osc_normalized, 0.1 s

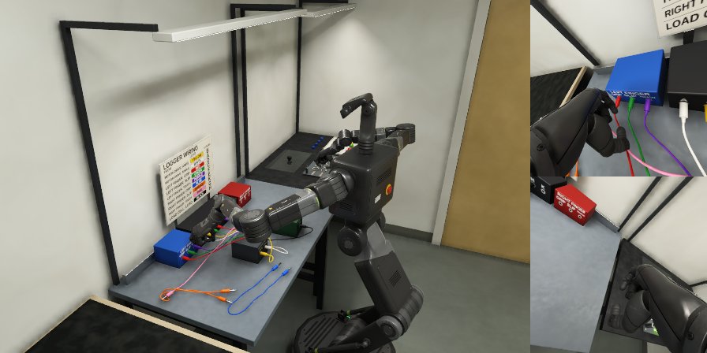R 399 -386 1000, 0 0 -100, 100 8 0, 16, tips 17 25 106, 17 69 108, 6 44 74, -10 40 66, -22 39 60. L 490 455 914, 4 -6 -100, -58 -81 3, 16, tips 17 -25 106, 17 -69 108, 6 -43 74, -10 -40 66, -21 -39 60. Base. Camera -662 1469 1947, 56 -71 -43, -78 -62 -1

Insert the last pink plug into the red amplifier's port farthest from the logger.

[0.000, 0.000, 0.000, 0.000, 0.000, 0.000, 0.65, 0.000, 0.000, 0.000, 0.000, 0.000, 0.000, 0.000, 0.000, 0.000, 0.000, 0.000, 0.000, 0.000, 0.000, 0.000, -0.046, 0.147, -0.028, 0.012, 0.004, -0.171, 0.67, 0.000, 0.000, 0.000, 0.000, 0.000, 0.000, 0.000, 0.000, 0.000, 0.000, 0.000, 0.000, 0.000, 0.000, 0.000, 0.000, 0.000, 0.000]
